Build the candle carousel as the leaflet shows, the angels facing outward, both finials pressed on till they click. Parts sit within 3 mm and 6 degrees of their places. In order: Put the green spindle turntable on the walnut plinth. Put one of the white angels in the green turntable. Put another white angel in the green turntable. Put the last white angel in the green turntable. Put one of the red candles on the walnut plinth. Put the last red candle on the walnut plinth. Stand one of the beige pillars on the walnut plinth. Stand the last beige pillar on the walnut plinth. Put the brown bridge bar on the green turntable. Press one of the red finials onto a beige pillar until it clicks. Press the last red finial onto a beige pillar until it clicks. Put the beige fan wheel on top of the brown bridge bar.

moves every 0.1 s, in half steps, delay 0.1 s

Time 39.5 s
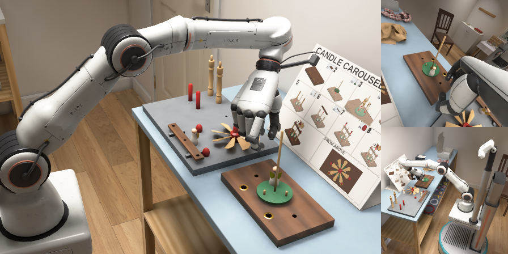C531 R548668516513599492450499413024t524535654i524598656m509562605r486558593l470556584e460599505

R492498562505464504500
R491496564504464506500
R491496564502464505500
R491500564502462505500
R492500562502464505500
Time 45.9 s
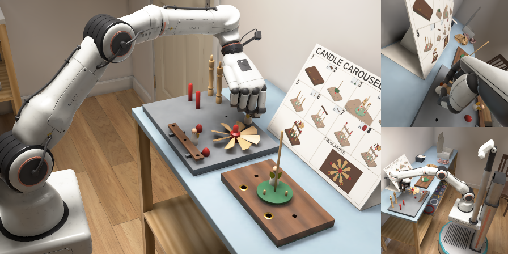C531 R541674564499600500543501410002t525549654i526581656m509562590r486559580l469559573e448598520

hold
R498496499
hold
hold
R497482497
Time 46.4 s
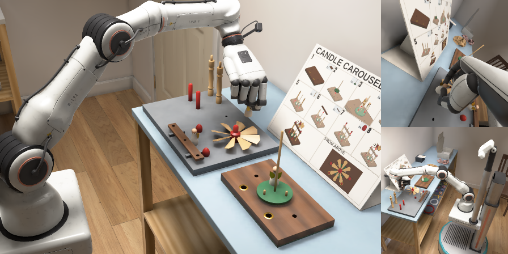C531 R541670564499600500543501410002t525549654i526580656m509563589r486560580l469559572e448598520

R490468498
R465470504
R437488509498498499500
R415502513
R406510515498496499500
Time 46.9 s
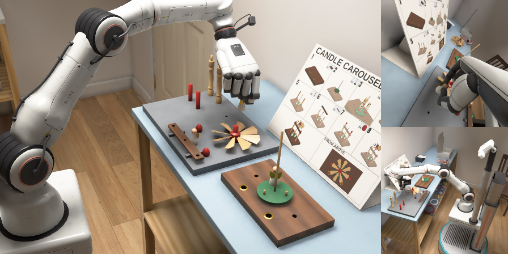C531 R532665566500600500544500410002t525549654i526581656m509564589r486560580l469559572e440590518

R401514515498496499500
R399514516498496499500
R403512516
R402514518497498501500
R399514516497496501500
